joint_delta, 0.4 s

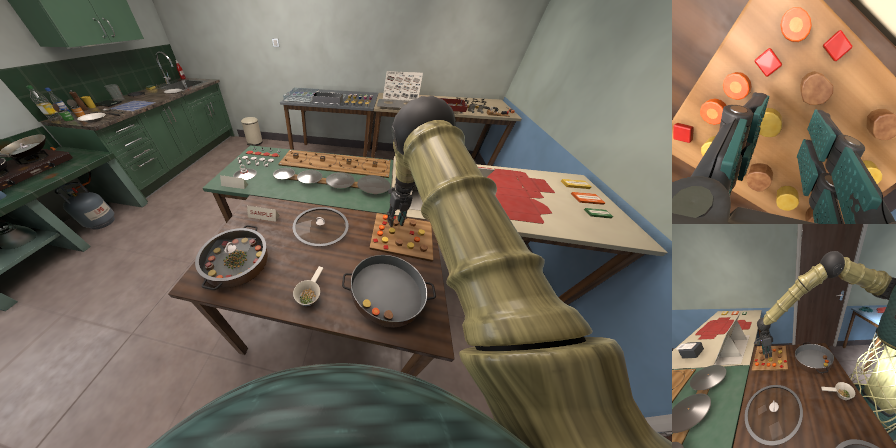R joints 109 -5 -20 70 30 -46 -31, 900 -321 78, -2 1 -100, 10 -99 -2, 39. Torso joints 749. Camera 133 -4 802, 72 -3 -69, -4 -100 0

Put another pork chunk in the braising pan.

R461510476414498464546500
